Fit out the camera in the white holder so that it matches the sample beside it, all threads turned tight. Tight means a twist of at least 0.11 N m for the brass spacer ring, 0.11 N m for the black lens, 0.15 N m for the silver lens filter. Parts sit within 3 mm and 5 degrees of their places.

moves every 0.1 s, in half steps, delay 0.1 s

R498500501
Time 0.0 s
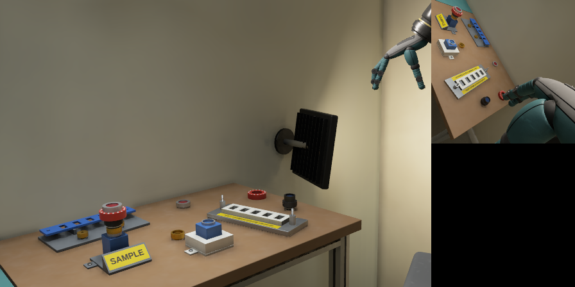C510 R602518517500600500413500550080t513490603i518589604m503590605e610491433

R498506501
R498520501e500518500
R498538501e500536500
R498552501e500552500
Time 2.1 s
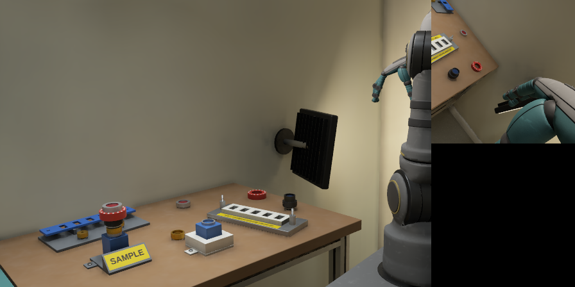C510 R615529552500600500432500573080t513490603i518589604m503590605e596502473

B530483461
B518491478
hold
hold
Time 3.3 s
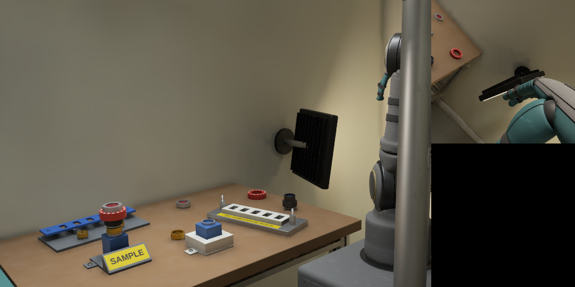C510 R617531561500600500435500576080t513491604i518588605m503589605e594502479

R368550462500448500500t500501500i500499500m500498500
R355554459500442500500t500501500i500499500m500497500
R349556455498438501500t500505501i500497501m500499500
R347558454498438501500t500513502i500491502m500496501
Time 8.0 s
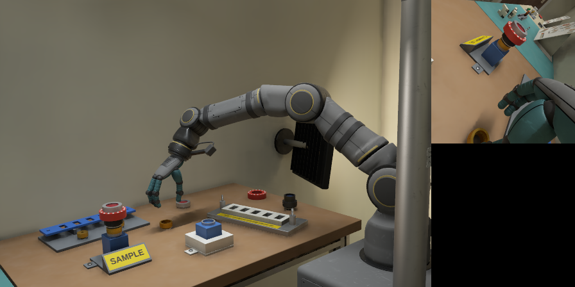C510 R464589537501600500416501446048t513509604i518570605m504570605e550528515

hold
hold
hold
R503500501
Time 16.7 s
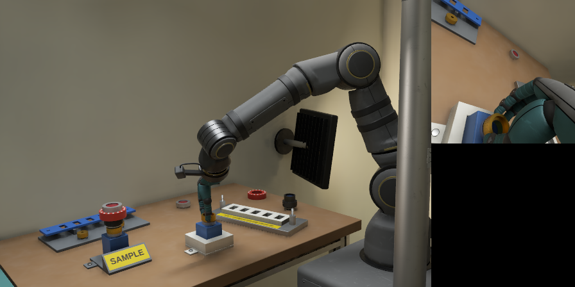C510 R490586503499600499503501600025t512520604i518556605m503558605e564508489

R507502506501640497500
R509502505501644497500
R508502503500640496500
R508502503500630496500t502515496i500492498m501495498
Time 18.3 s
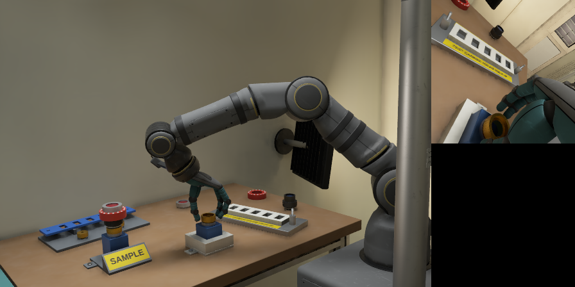C510 R491587504500600500586500552039t512513604i518565605m503565605e546520491

R501498497500364500500t500501500
R503498501500356500500
R501498502500352500500
R501498502500352500500
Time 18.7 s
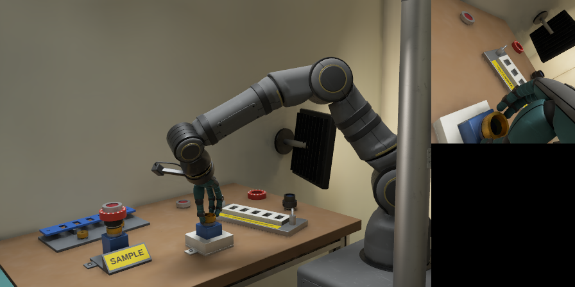C510 R491587503500600499526501597039t513513604i518565605m503565605e559510488

R501498502500352500500
R502498499501352502500
R503498501501358502500
R502498499501370502500
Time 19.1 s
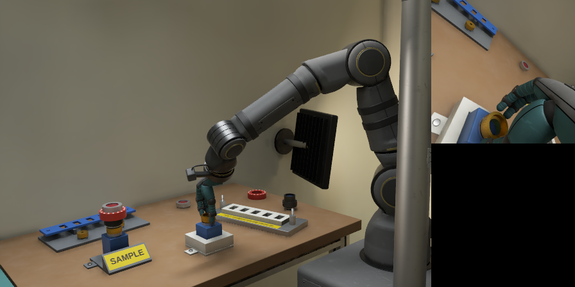C510 R491587503501600499448501585039t513513604i518565605m503565605e577503485

R501498502501386502500
R499496503499404503500
R498496505499418503500
R496494506499428503500
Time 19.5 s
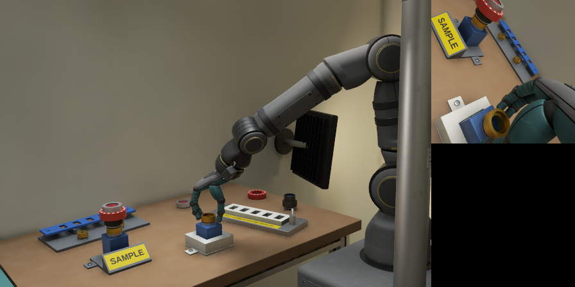C510 R492587503502600499409502542039t513513604i518565605m503565605e584502483

R499496507501430502500
R498498505501428502500
R499498503501418502500
R496498502499402503500
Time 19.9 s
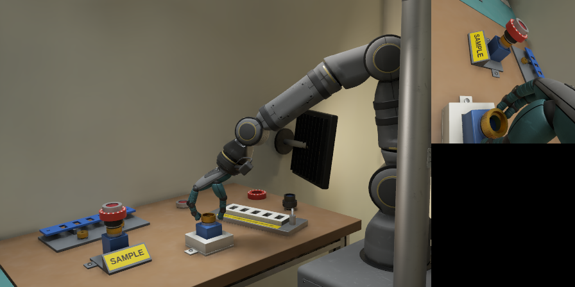C510 R492587503502600500400502504039t513513604i518565605m503565605e583502484

R496496500497384503500
R496496500497366503500
R498496501497356503500
R498498501497352503500
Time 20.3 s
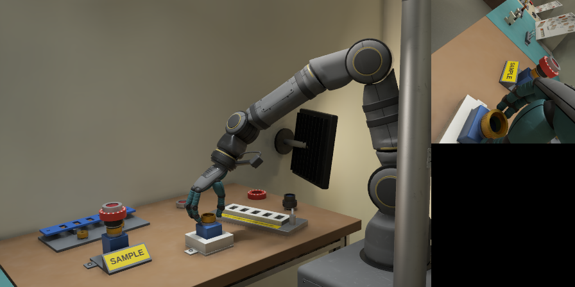C510 R491587503501600501419501441039t513513604i518565605m503565605e574505492

R501498502498350501500
R503500503498350501500
R503500503499352498500
R503500503499352498500
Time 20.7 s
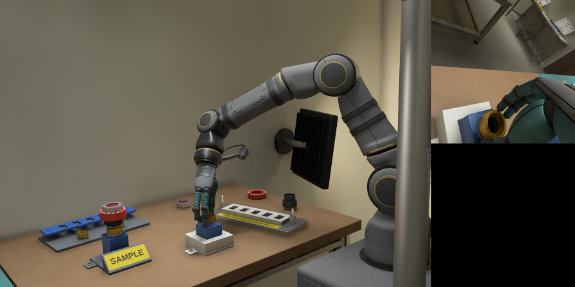C510 R491587503499600500489500401039t513513604i518565605m503565605e560513503

R503500503499352498500
R503500503499352498500
R502500504502356499500t500505500i500496500m500496500
R501500502502362499500
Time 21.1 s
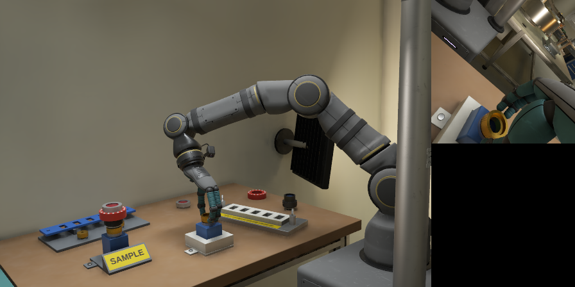C510 R491587503499600500564500423037t513514604i518564605m503564605e547524505

R501500502502388499500
R500498500501430497500t500504500i500496500m500496500
R501498502502466499500
Rt500499500i500496500m500496500
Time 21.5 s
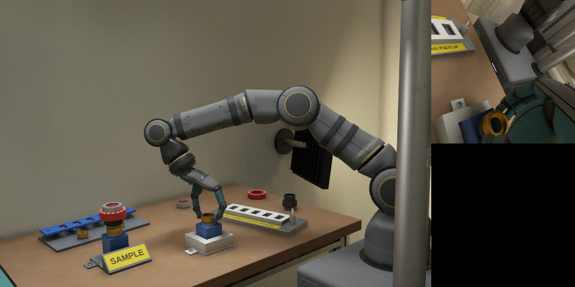C510 R491587503500600500593500462029t513518604i518560605m503559605e543528502

R501500502500514500500t500502500i500499500m501500500
R501500502500550500500t501511498i500495499m500498500e510492507
R501500502500586500500t501519495i499491498m500496499
R501498502500614500500t502520494i499489497m500494498
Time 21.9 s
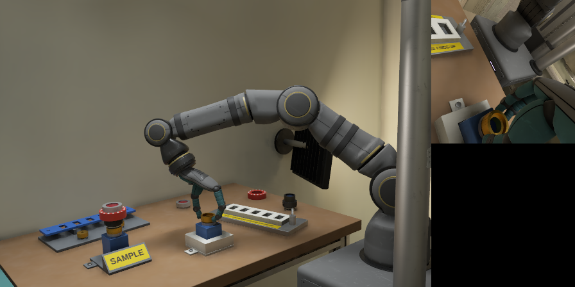C510 R491587503500600500587500451027t512519604i518559605m504559605e543528502

R503498501500632500500t502520494i499487497m500493498
R501498502500640500500
R500498500498644501500
R500498500498644501500
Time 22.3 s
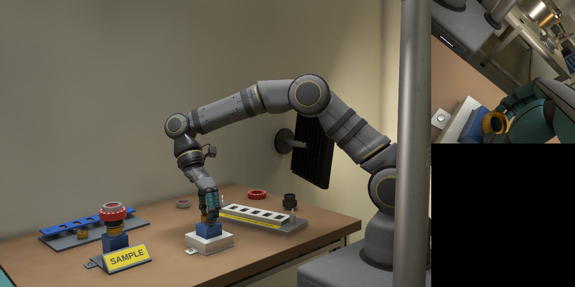C510 R491587503500600501525501403025t512521604i518559605m503558605e553519505

R501498502498644501500
R501498502500644500500
R502498504500644500500
R502500504500644500500
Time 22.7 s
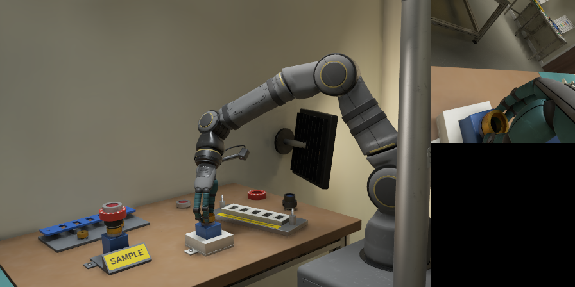C510 R491587503501600501449501414025t512520604i518559605m503558605e567508499

R502500504499640503500
R502500504501632502500
R501500506501616502500
R500498504501598502500
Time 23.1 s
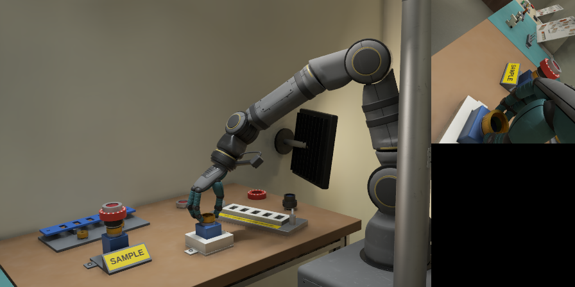C510 R491587503501600500404501471025t512521604i518559605m503558605e579503488

R500498504499582503500
R499498503499570503500
R499498503499562503500
R499498503500558500500
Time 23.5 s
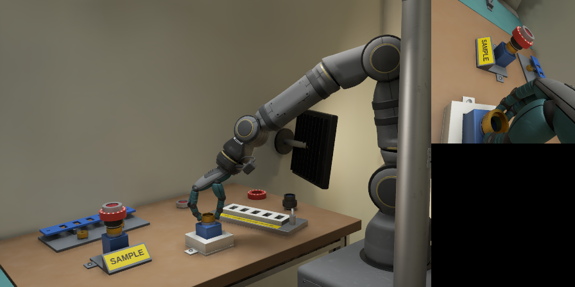C510 R491587503501600500401501513025t512521604i518559605m503558605e583502484

R499498503500556500500
R499500503500556500500
R499500503501556502500
R500498504501560502500
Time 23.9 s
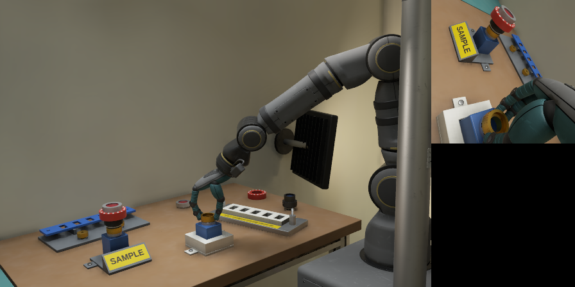C510 R491587503501600500409501542025t512521604i518559605m503558605e584502483

R500498504501566502500
R500498504501574502500
R500498504501590502500
R500498504501610502500
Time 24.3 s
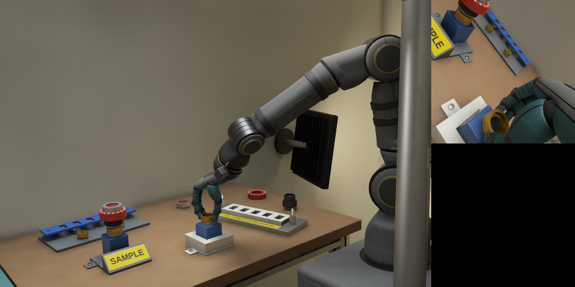C510 R491587503501600499432501573025t513521604i518559605m503558605e580503484

R500498504501626502500
R502498504503636501500
R502500504503642501500
R503500501502644499500
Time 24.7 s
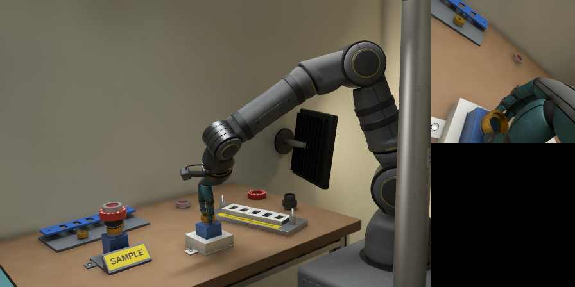C510 R491587503500600499486501599025t512520604i518559605m503558605e570505486

R503500501502640499500
R503502501501634497500
R503500501499610498500t502510498i500493499m500497499
R503500501499576498500t501500500i500499500m500499500
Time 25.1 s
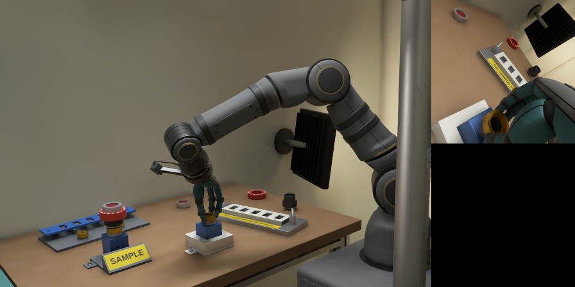C510 R491587503500600500564500577026t512520604i518559605m503558605e551516490

R503500501500542500500t500499500i500501500m500501500
Rt500499500i500502500m500502500
Rt500499500i500503500m500503500
Rt500498500i500503500m500503500
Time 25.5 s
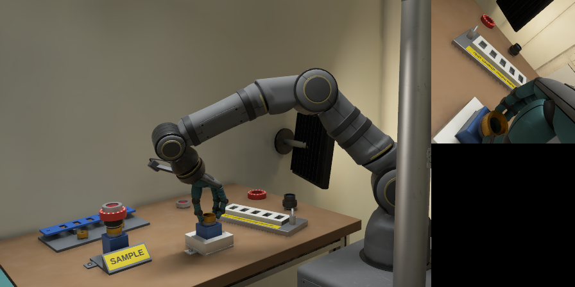C510 R491587503500600501577500564031t512517604i518561606m503560605e548518490

Rt501495500i500504500m500505500
hold
hold
R501498502498468501500t500499500m501501500
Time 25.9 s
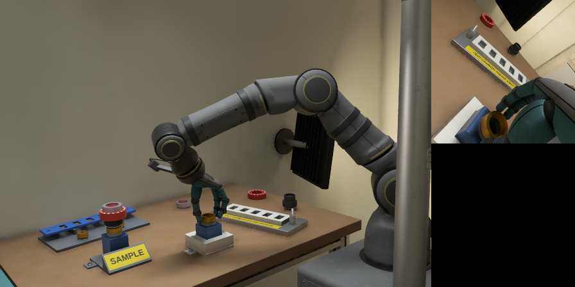C510 R491587503500600500577500564039t512513604i518565606m503565605e548518490

R501498502498432501500
R501498502500398500500
R501498502500378500500t500501500
R501498502502366499500
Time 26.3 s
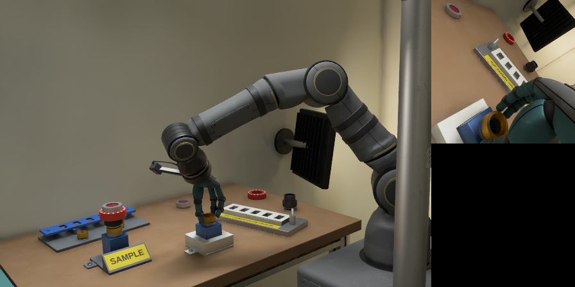C510 R491587503499600500541501591040t512513604i518565606m504565605e556512489

R501498502500362500500
R503498501500360500500
R503498501500360500500
R503498501500366500500
